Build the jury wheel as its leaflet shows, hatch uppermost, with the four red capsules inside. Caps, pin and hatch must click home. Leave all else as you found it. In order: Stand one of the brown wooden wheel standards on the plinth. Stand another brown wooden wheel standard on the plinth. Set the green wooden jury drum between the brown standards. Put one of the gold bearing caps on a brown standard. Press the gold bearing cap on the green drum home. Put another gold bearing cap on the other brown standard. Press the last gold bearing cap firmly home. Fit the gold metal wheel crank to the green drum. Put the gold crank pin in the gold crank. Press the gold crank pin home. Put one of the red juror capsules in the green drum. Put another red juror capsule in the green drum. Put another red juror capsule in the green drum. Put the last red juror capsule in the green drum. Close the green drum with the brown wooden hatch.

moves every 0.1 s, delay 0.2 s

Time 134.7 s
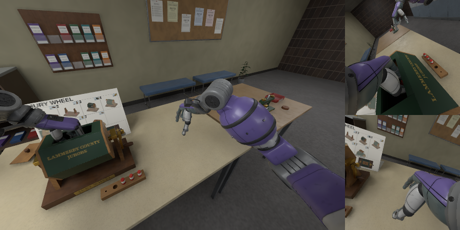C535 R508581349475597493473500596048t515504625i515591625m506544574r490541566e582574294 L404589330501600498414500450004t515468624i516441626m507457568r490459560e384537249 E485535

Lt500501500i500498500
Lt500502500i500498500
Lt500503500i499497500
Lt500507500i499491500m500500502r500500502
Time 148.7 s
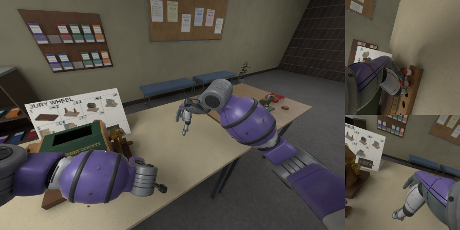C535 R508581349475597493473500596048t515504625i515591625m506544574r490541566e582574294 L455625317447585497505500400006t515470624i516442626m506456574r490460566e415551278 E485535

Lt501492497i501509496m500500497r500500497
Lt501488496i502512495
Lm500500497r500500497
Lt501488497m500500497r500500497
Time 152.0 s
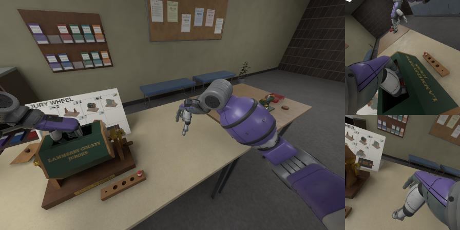C535 R508581349475597493473500596048t515504625i515591625m506544574r490541566e582574293 L404589330499600503413500450006t516470624i516443626m506456565r490458557e383535247 E485535

hold
hold
hold
hold
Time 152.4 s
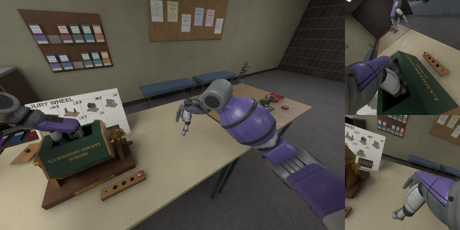C535 R508581349475597493473500596048t515504625i515591625m506544574r490541566e582574293 L404589330499600503413500450005t516470624i516443626m506456567r490458560e383535247 E485535

Lt500498499i500502499m500500501
Lt499500500i500501500m500500499
Lt500501500i500499500m500500499
Lt500502500i500498500m500500499
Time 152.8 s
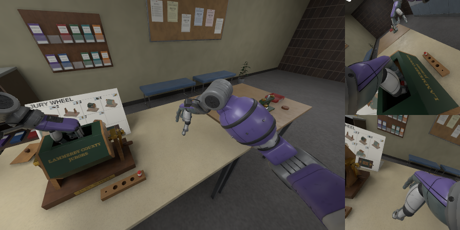C535 R508581349475597493473500596048t515504625i515591625m506544574r490541566e582574293 L404589330499600503413500450006t516470624i516442626m506456567r490458560e383535247 E485535

Lt501502500i500497500
Lt501503500i500497500m500500501
Lt500508500i499489500m500500502r500501502
Lt499512500i499485500r500501504
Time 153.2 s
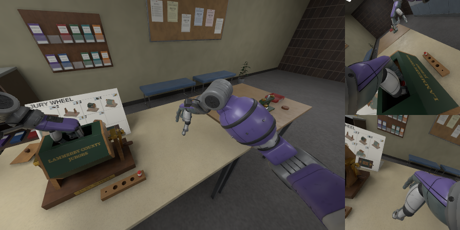C535 R508581349475597493473500596048t515504625i515591625m506544574r490541566e582574293 L404589330499600503413500450009t516472624i516441626m506456566r490458560e383535247 E485535

Li499486500m500500502r500501505
Lt499505500m500500502
Lt500501500m500500505r500500503
Lt500499500m500500505
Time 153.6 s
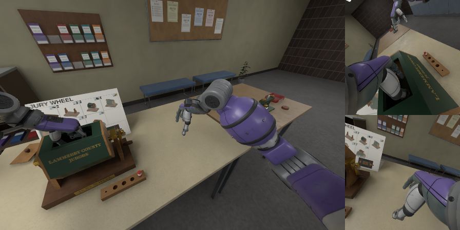C535 R508581349475597493473500596048t515504625i515591625m506544574r490541566e582574293 L404589330499600503413500450026t515482624i515427626m506456568r490459563e383535247 E485535

hold
Lm500500502
hold
hold
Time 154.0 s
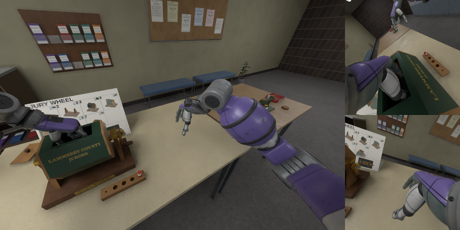C535 R508581349475597493473500596048t515504625i515591625m506544574r490541566e582574293 L404589330499600503413500450028t515483624i515424626m506456573r490459566e383535247 E485535

L500493500
L501481499e499489499
L501470499e499485498
L501464498e500484500
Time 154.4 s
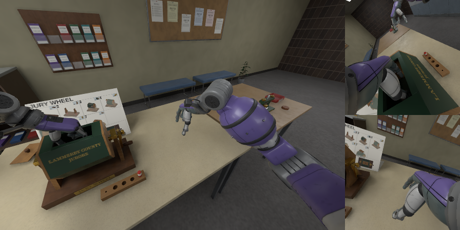C535 R508581349475597493473500596048t515504625i515591625m506544574r490541566e582574294 L404587330499600503413500450028t515483624i515424626m506456574r490459566e383533246 E485535

L505466496500497498500
L513473491500491496500
L523485485499484494500
L532493479499477492500
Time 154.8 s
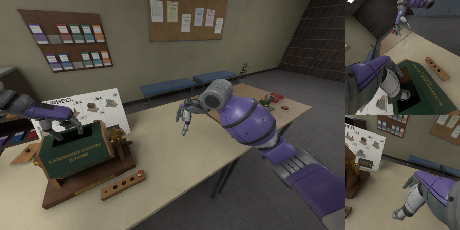C535 R508581349475597494473499596048t515504625i515591625m506544574r490541566e582574294 L405574329499600503414501448028t515483624i515424626m506456574r490459566e382528245 E485535

L538500475499472490500
L540503474499471489500
L540502475500472489500
L540504476500472489500
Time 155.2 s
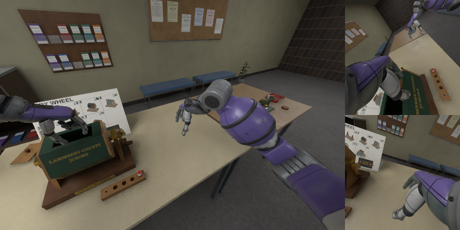C535 R508582349475597493473500596048t515504625i515591625m506544574r490541566e582574293 L420571320510599504440510421028t515483624i515423626m506456574r490459566e377528228 E485535

L537505478499473489500
L534511482499473489500
L530517488499473490500
L526523495500472490500
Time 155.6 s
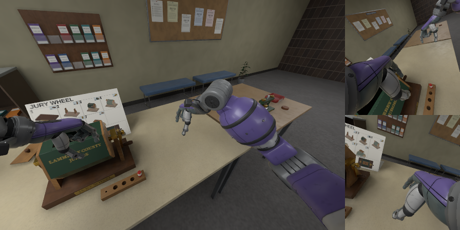C535 R508581349475597493473500596048t515504625i515591625m506544574r490541566e582574294 L437573310523597510478516404028t515483624i515423626m506456574r490459566e376529221 E485535

L523530502500471489500
L520537507500470489500
L517541511500470489500
L516543513500470489500e518534546
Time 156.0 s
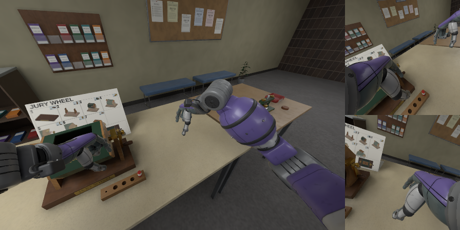C535 R508581349475597493473500596048t515504625i515591625m506544574r490541566e582574294 L448584309531593521521515403028t515483624i515423626m506456574r490459566e378536233 E485535

L515543513500471489500e524537544
L515543513500471490500e529540540
L514539511500474491500e530538532
L511531508500480493500e525530522
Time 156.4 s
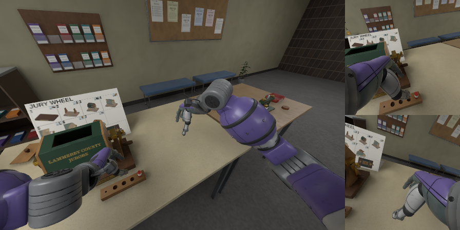C535 R508581348475597493473500596048t515504625i515591625m506544574r490541566e582573293 L455601314534588534561507421028t515483624i515423626m506456574r490459566e388551251 E485535

L507521505500486496500
L503510503500493498500
L501503501
hold
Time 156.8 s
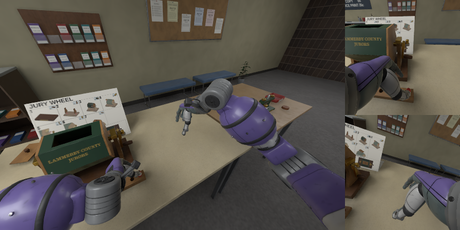C535 R508581348475597493473500596048t515504625i515591625m506544574r490541566e582573293 L459612317532585543579501439028t515483624i515423626m506456574r490459566e395560257 E485535

hold
L502508502t500496500i500505500
L504517504t500495500i500506500
L504521505t500495500i500507500
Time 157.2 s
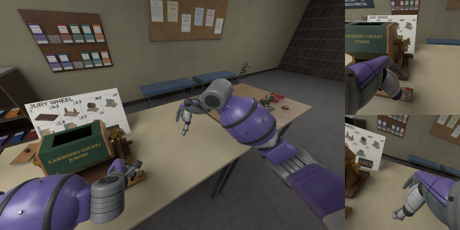C535 R508581348475597493473500596048t515504625i515591625m506544574r490541566e582574294 L460614318531585543580501440027t515482624i515424626m506456574r490459566e396561258 E485535

L504521504t500496500i500507500e507508503
L503518503t500496500i500507500
L503515503t500496500i500507500
L501509502499500500500t500496500i500507500
